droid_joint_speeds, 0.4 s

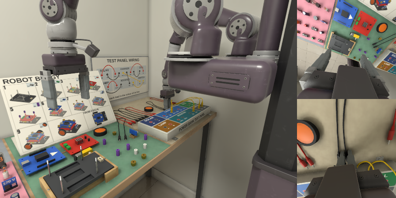R joints 7 65 22 77 0 16 -10, 468 -240 16, 0 0 -100, 6 -100 0, 11. L joints 41 11 39 104 0 26 -23, 309 401 233, 1 0 -100, 30 -95 0, 94. Torso joints 830. Base. Camera -158 550 358, 68 -68 -27, -70 -71 1

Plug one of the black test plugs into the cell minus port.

[0.00, -0.06, 0.01, 0.05, 0.00, 0.01, 0.00, 0.91, 0.00, 0.00, 0.00, 0.00, 0.00, 0.00, 0.00, 0.00, 0.000, 0.000, 0.000, 0.000]
